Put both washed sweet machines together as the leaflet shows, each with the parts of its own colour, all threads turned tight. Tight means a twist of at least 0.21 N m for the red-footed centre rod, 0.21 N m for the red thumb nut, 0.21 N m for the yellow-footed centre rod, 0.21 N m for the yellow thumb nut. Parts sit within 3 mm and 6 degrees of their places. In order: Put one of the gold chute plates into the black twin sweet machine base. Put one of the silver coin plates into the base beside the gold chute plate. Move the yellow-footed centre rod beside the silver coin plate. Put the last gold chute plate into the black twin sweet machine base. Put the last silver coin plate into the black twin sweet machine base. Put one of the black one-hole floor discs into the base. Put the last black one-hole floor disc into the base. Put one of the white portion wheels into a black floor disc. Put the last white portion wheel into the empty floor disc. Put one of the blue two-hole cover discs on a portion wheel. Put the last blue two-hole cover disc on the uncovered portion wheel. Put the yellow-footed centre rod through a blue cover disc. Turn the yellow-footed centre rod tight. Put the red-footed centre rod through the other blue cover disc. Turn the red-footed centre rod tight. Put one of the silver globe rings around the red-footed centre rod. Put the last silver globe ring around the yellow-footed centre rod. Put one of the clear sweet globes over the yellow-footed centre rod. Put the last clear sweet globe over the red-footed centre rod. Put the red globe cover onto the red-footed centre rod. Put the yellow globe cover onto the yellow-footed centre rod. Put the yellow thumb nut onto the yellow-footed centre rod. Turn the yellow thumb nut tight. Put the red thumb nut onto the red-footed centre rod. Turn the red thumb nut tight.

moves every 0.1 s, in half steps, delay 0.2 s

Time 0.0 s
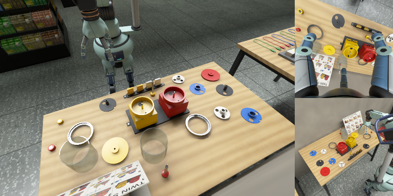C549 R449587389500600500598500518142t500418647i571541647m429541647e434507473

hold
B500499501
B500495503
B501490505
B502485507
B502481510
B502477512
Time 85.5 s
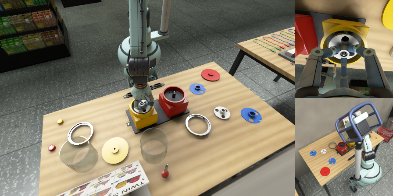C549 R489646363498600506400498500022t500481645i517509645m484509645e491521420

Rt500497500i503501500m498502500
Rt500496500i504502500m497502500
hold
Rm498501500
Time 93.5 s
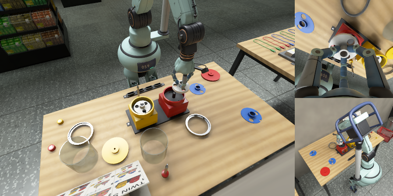C549 R538627382501600499412500452021t500481645i516509646m483509645e508508441

R496514501
hold
R500502500
hold
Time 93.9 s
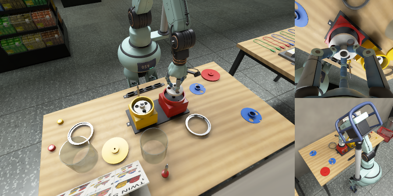C549 R533633382500600500414500449021t500481645i516509646m483509645e508509439

hold
hold
R499508498500496500500
R501516496499492498500m517489490
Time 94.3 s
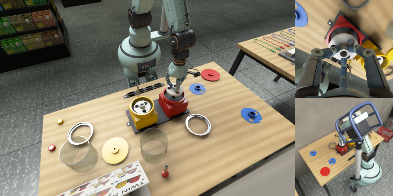C549 R533633382500600500414500449021t500481645i516509646m483509645e508509439

R501520498499494498500
R500520500500496500500
R500518500
R500514500
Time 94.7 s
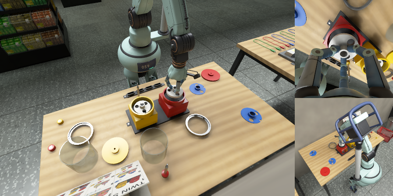C549 R533636382501600500416501446021t500481645i516509646m483509645e508510437

R500508500
hold
hold
hold
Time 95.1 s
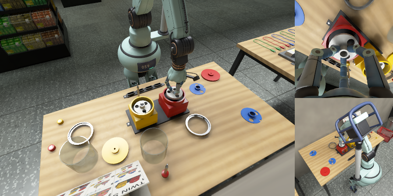C549 R533639382501600500416500445021t500481645i516509646m483509645e509512435

R500508500
R500518500
R500526500502498499500
R498530501
R498524499499498498500
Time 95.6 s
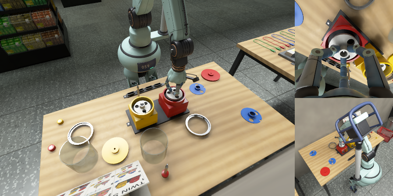C549 R533642382501600500417501445021t500481645i516509646m483509645e510513434

R500516500t500511495i487492493m514493493
R501508502500500500500t500504498i496497498m505497498
Rt500499500i501500500m499500500
R500500500t500497500i503501500m497501500
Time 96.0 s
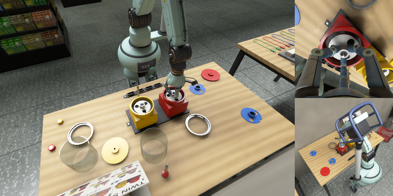C549 R533647382501600500417501444022t500481645i516509646m483509645e511515431

Rt500495500i504502500m496502500
hold
Ri503502500
Rt500498500i503502500m498502500
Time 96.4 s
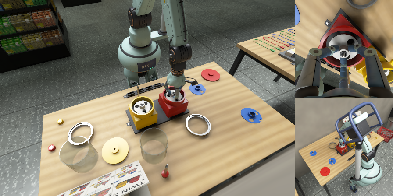C549 R533647382501600501417501444029t500477646i519511646m480510646e511516431

Rt500498501m498502501
Ri502501501
hold
hold
hold
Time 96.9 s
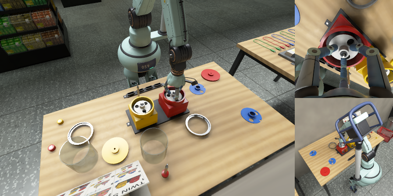C549 R533647382501600501417501444037t500473647i523513647m477513647e511516431

R500490500
R500478500
R502464501
R508456506500498500500
R529456523500490500500
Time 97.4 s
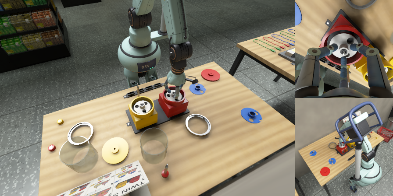C549 R533643382501600501417501444037t500473647i523513647m477513647e510514432

R554468543500482500500t500494500i505503500m495503500
R575494559500478500500t500493500m494504500
R587516571500474500500i505503500
R589534572501474502500
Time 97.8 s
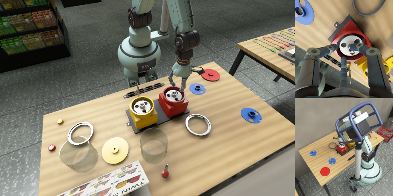C549 R541635388501600500423501437042t500470647i525514647m475514647e511509439

R587542571500474500500
R585546571500474500500
R581550570500474500500
R578556567501476498500
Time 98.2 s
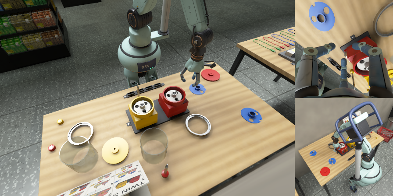C549 R561643404500600500437500423051t500466647i529516647m471517647e521512442

R572560563501478498500
R556562549499482498500
R539560533499488498500
R520546517
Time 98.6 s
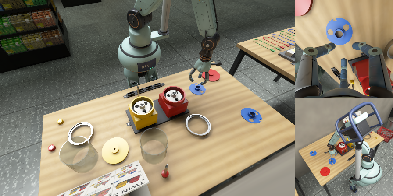C549 R577656419500600500452499412051t500466647i529516647m471517647e536519444

R508530506502498499500
R502514501
hold
hold
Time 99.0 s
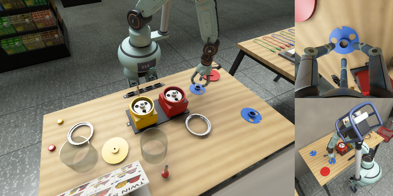C549 R581664422500600500455500411051t500466647i529516647m471517647e543526443

R498500501
hold
hold
hold
R502510499
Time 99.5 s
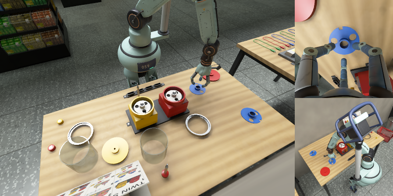C549 R581665422500600500455500411051t500466647i529516647m471517647e543527443

R502520499498500501500
R502534499
R500542500
R500536500
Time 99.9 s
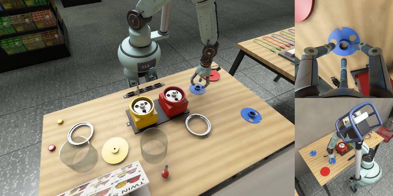C549 R582668422500600499455499411051t500466647i529516647m471517647e545528442

R500524500
R500512500
hold
R500500500
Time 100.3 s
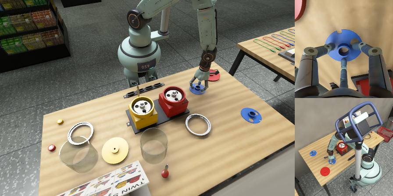C549 R582675422500600500455499411051t500466647i529516647m471517647e548534440

Rt500506500i494497500m505497500
Rt500512500i489494500m511494500
Rt500507500i495497500m505497500
Rt500505498i493496497m507496497
Rt500510496i486492494m513492494
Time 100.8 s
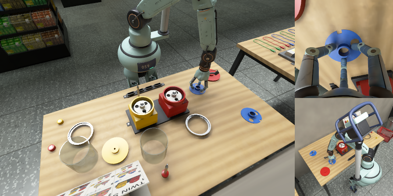C549 R582675422500600499455499411041t500472647i525514647m475514647e548534440

Rt500516493i479488489m520488490
hold
Rm519490491
hold
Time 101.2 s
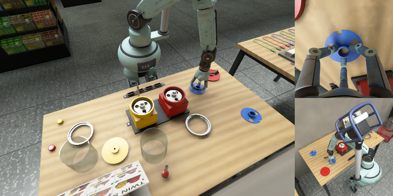C549 R582675422500600499455499411031t500476646i520511646m480511646e548534440

hold
R500490500
R500476500
R498454499499502498500
R494434495499506498500
R484418488500514500500
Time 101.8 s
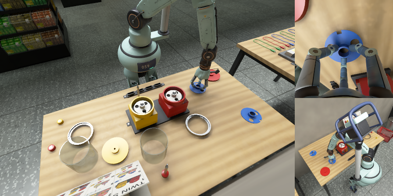C549 R581671422500600499455499411031t500476646i520511646m480511646e547532441

R474408481501522502500
R462408469501532502500
R451418460500540500500
R440430451500550500500
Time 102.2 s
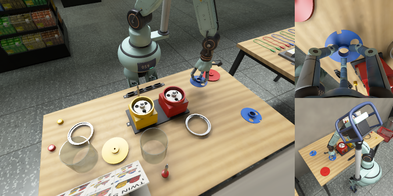C549 R577653419500600499444499417031t500476646i520511646m480511646e537520445

R432442445502558501500
R428454439501564502500
R425464436500564500500
R421474435500566500500
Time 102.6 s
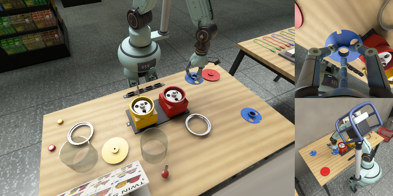C549 R563638408501600500416500446031t500476646i520511646m480511646e523510447

R420480433501568502500
R423486435501568502500
R426492438498562501500
R438502449498552501500
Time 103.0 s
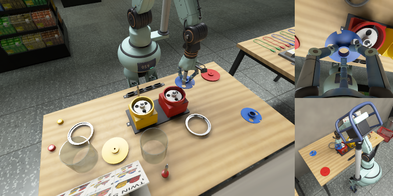C549 R546632393501600500400501495031t500476646i520511646m480511646e513507444

R453514461501540502500
R473520479501524502500
R489520491498510501500
R497512497
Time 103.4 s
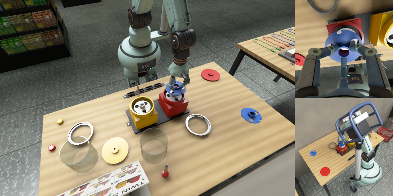C549 R533634383501600500405501530031t500476646i520511646m480511646e508509439

Rt500515493i482488490m518489491
hold
R500500500
hold
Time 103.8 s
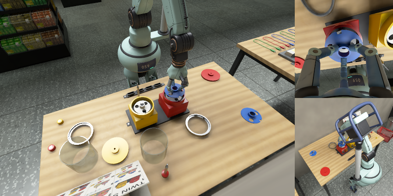C549 R533636382501600499405501532031t500476646i521511646m480511646e508510437

hold
R500508500
R500516500500502500500
R502520499
R500520500
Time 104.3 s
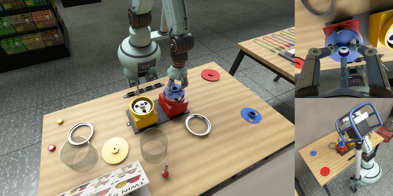C549 R533637382501600499405501533031t500476646i521511646m480511646e508510437

R500520500
R500518500
R500516500
R500512500
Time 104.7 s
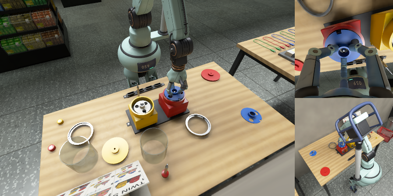C549 R533641382501600499406501533031t500476646i521511646m480511646e509512435

R500506500
R500502500
hold
hold
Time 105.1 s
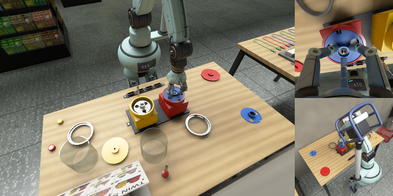C549 R533643382501600499406501533031t500476646i521511646m480511646e510513433

R500506500498502501500
R500512500498504501500
R500514500
R500512500t500513495i483490492m515490493
Rt500511496i486492494m511492495
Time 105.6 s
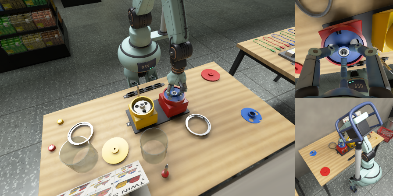C549 R533645382500600498406501535031t500476646i521511646m480511646e511514432

Rt500507497i491495496m508494497
R498500501t500503499i497498499m503498499
R500498500t500499500i501500500m500501500
R500498500t500498500i502501500m498502500
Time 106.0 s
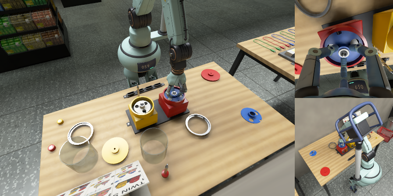C549 R533646382501600498406501535032t500476646i521511646m479511646e511515432

R500498500t500496500i504502500m496502500
hold
Ri503502500m497502500
Rt500498500i502502500m498502500
